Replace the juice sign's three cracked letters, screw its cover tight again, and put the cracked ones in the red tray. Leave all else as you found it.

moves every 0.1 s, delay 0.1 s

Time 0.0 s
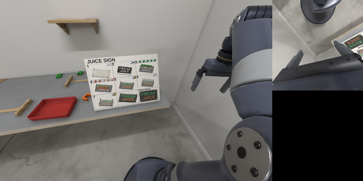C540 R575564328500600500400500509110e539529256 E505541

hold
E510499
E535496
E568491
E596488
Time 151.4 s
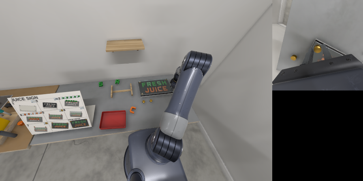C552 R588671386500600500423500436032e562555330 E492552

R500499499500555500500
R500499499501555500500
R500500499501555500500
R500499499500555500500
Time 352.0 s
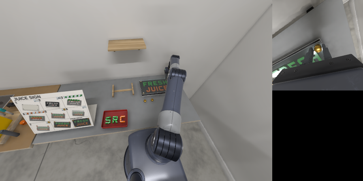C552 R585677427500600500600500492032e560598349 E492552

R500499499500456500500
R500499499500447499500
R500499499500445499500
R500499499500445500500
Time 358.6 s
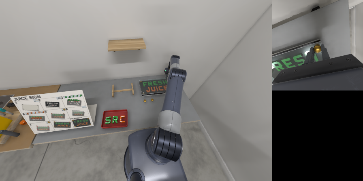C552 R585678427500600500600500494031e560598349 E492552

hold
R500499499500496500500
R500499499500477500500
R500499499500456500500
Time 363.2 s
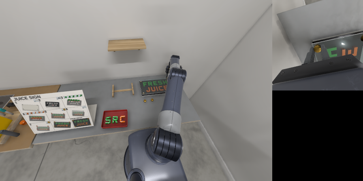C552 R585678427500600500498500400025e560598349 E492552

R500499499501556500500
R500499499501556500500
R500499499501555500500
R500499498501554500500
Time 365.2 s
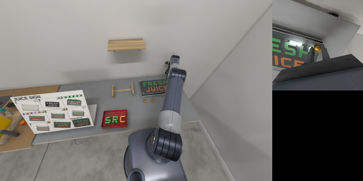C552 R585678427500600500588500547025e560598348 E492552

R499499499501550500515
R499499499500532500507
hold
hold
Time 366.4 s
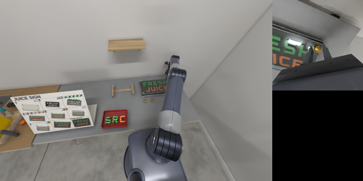C552 R585678427500600500556500583032e560598348 E492552

R500499499500445500500
R500499499500445500500
R500499499500445500500
R499499499500445499500
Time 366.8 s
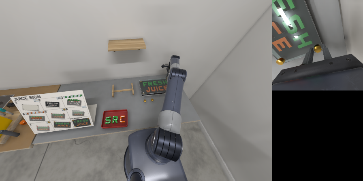C552 R585678427500600500476500597032e560598348 E492552

R499499499500445499500
R500499499499445500500
R500499499499445500500
R500500499500446500500
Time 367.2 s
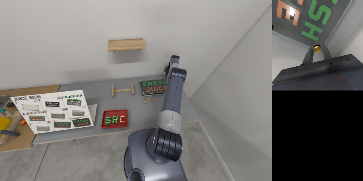C552 R585678427500600500412500547032e560598349 E492552

R500499499500444500500
R500499499500445500500
R499499499500446500500
R500499499500445499500
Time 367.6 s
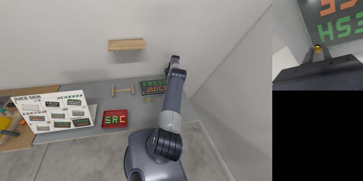C552 R585678427500600500406500466032e560598349 E492552

R500499499500445499500
R500499499499445500500
R500499499499445500500
R500499499500444500500
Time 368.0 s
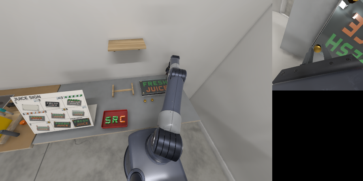C552 R585678427500600500462500407032e560599349 E492552

R499499499500445500500
R499499499500445500500
R500499499500444500500
R500499499500445500500
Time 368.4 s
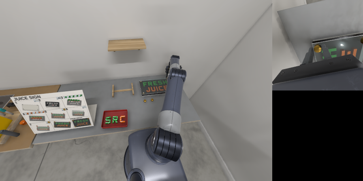C552 R585678427500600500544500410032e560598349 E492552

R500499499500449500500
R500499499500468500500
R500499499
hold
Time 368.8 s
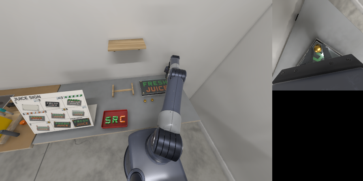C552 R585678427500600500587500450032e560598349 E492552

R500499499500500500486
hold
hold
hold
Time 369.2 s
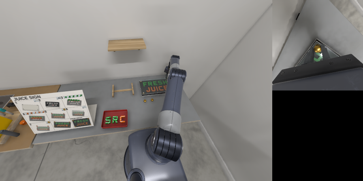C552 R585678427500600500587500450025e560599349 E492552

hold
hold
R499500499501523500490
R499500499501546500500
R499500499500554500500
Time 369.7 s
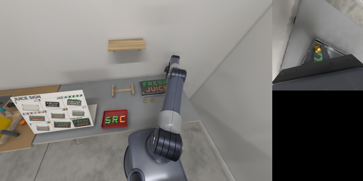C552 R585678427500600500565500424025e560598349 E492552

R499499499500555500500
R499500499501556500500
R499500499501554500500
R499500499501555500500
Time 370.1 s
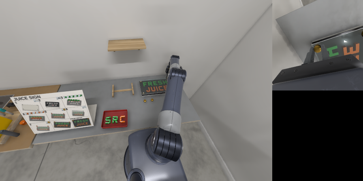C552 R585678427501600500487500401025e560598349 E492552

R499500499501555501500
R499499499501554501500
R499499499501555500500
R499499499501556500500
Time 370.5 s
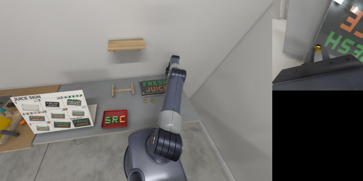C552 R585678427500600500418500443025e560598349 E492552

R499499499501555500500
R499499499500554500500
R499499499500554500500
R499499499501554500500
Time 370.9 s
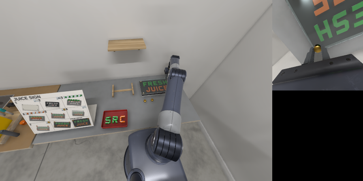C552 R585678427500600500402500522025e560599349 E492552

R499499499501555500500
R499499499500555500500
R499499499500555500500
R499499499501555500500
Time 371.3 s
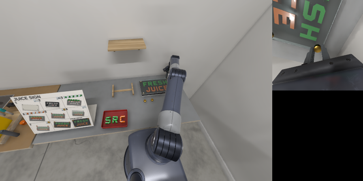C552 R585678427500600500451501587025e560599349 E492552

R499499499501555500500
R499499499501555500500
R499499499501552500500
R499499499501539500500
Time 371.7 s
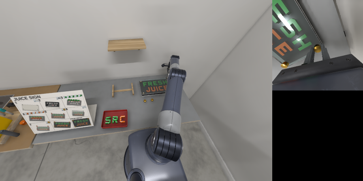C552 R585678427501600499530500595025e560599349 E492552

R499499499501526500500
R499499499501520500500
R499499499501519500500
R499499499501519500500
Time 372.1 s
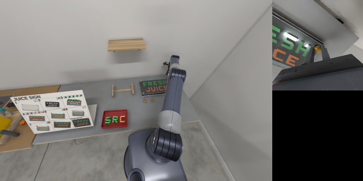C552 R585678427500600499561500579025e560599349 E492552

R499499499501519500500
R499499499501519500500
R499499499501518500500
R499499499500518500500
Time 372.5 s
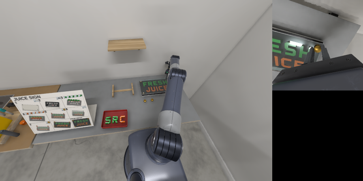C552 R585678427500600500581500559025e560598348 E492552

R499499499500518500500
R499499499500514500500
R500499499500496500500
hold
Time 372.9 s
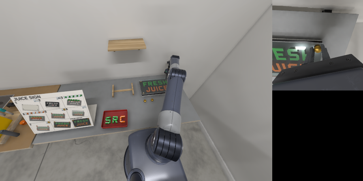C552 R585678427500600500588500548025e560599349 E492552

hold
hold
hold
R500499498500499500517
hold
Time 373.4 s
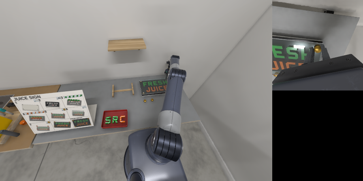C552 R585678427500600500586500551027e560599349 E492552

R500499499500500500500
hold
R499498499500499500500
R499491499500494500500
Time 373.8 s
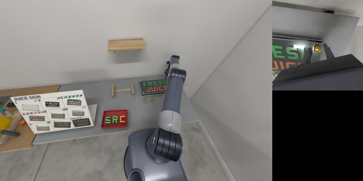C552 R585678427500600500586500551042e560599349 E492552

R498485496500490500500
R489488485500486500500
R480493473500483500500
R473496463500482500500
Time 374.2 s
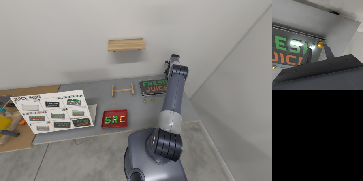C552 R580674421500600500574500567042e557585345 E492552

R469498458500481500500
R467498455500481500500
R467499455500481501500
R468499455499481501500
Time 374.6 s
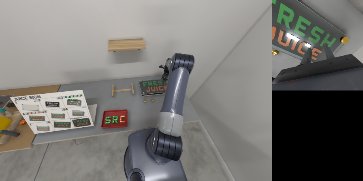C552 R567673403500600501551499586042e551565336 E492552

R468499455499481500500
R468499455499481500500
R468499455499481500500
R468499456500481500500
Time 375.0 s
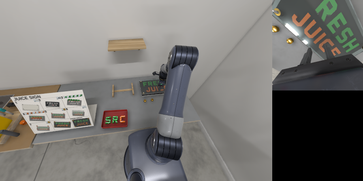C552 R553673383501600500524500597042e543553327 E492552

R469499458500482501500
R472500462499482501500
R477500467499482500500
R483499476499484500500
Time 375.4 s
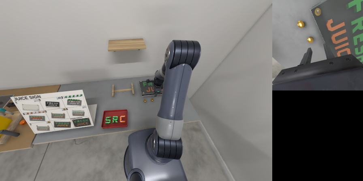C552 R540673367500600500496500600042e537545319 E492552

R489499484500484500500
R495500493500472501500
R499500497499457500500
R500500499499450500500
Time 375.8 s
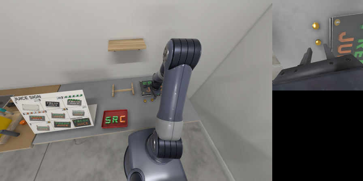C552 R535669360500600500454500589042e533540314 E492552

R500499500500448500500
R501499500500447500500
R501500499500448500500
R500500499500448500500
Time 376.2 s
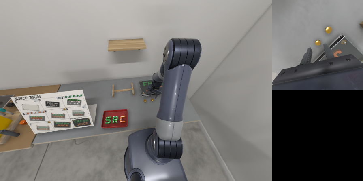C552 R537673363500600500404500529042e535544317 E492552

R500501500500452500500
R500507500500470500500
R501514499
R500516499
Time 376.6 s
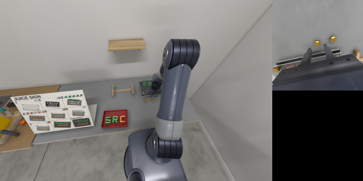C552 R537676363500600500402500483042e536546319 E492552

R500514499
R500508500500500500500
hold
R501500499
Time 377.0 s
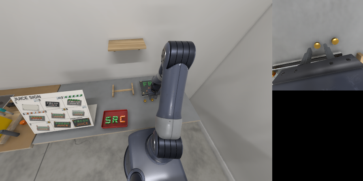C552 R537680363500600500402500483042e536548322 E492552

hold
hold
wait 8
R501505501
R501510501
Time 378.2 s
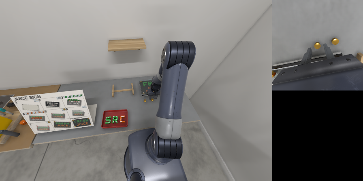C552 R537681363500600500401500483042e536549323 E492552

R501512501
R501512501
R501511500
R500509499
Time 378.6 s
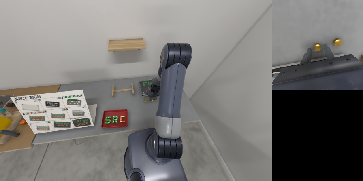C552 R538687364500600500401500483042e536552327 E492552

R500505499
hold
hold
R500500499500500500476
hold
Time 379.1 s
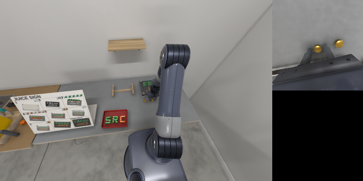C552 R538688364500600500401500483042e536553328 E492552

hold
hold
hold
hold
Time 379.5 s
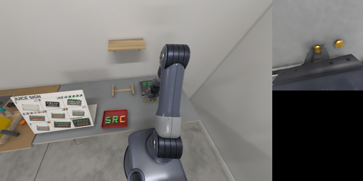C552 R538688364500600500401500483025e536553328 E492552

hold
R501499499500500500490
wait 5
R500493500
R500484500
R500473499
R499467501
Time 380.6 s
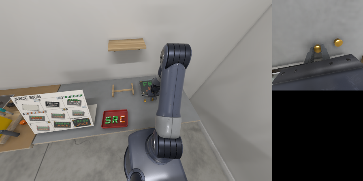C552 R538684364500600500401500483025e536549323 E492552

R494469513
R487475528
R482486539
R480496543
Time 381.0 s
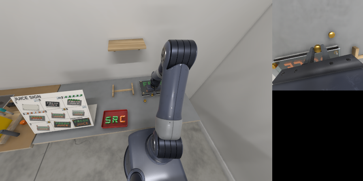C552 R538669373500600500402500482025e538545323 E492552

R479500545
R479500546
R479500545
R479500545
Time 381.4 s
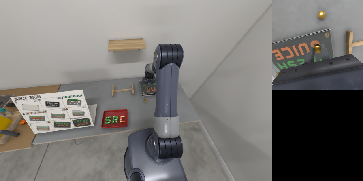C552 R524671392500600499401500483025e528557332 E492552

R479499544
R481499541
R484499534
R488500525
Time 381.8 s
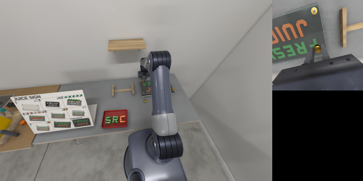C552 R513667408500600499401500483025e521565338 E492552

R492501517
R496503511
R498505505
R499507502
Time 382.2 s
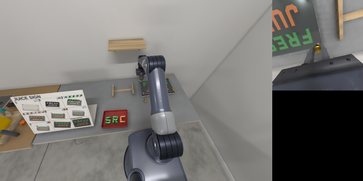C552 R510668415500600499401500483025e520571341 E492552

R500504500
hold
hold
hold
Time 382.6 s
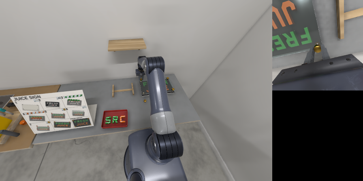C552 R510670415500600500401500483025e520572341 E492552

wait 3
R500500499
R500501497
R501502496
R501502497
R501502499
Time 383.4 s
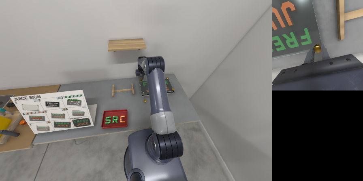C552 R510671414500600500401500483025e520572341 E492552

R500503499
R500503499
R501499499
R501496500
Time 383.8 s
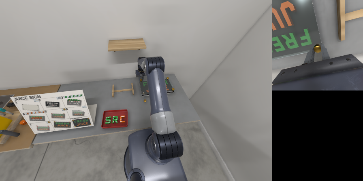C552 R510672414500600499401500483025e520572342 E492552

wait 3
R500499499
hold
R500500500
R501501501
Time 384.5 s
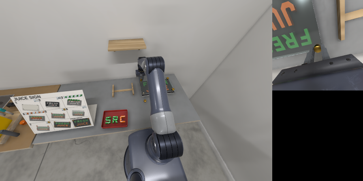C552 R510671414500600500401500483025e520572341 E492552

R500502501
hold
R499501500
R499501499
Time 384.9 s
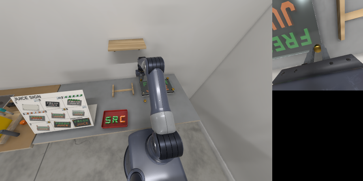C552 R509672415500600499401500483025e519573342 E492552

R500501498
R501501498
hold
R502500499
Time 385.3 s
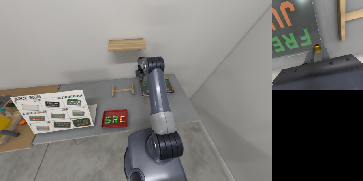C552 R509672414500600500401500483025e520572341 E492552

R502500500
R502501501
R501502501
hold
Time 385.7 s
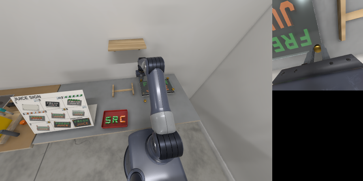C552 R510673414500600499401500483025e520573342 E492552

R500502501
R500501500
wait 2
R500501500501521500500
R500501500501542500500
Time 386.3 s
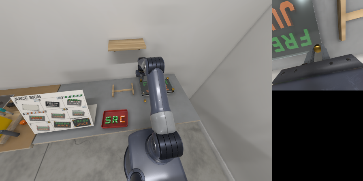C552 R510673415500600500400500495025e520573342 E492552

R500501500501549500500
R501501500500549500500
R501501500500549500500
R501501500501550500500
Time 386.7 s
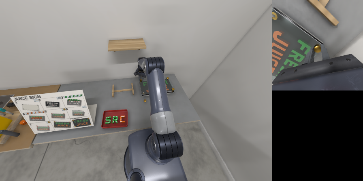C552 R510673415500600500422500563025e520573342 E492552

R500501500501550500500
R500501500500550500500
R500501500500550500500
R501501500501550500500
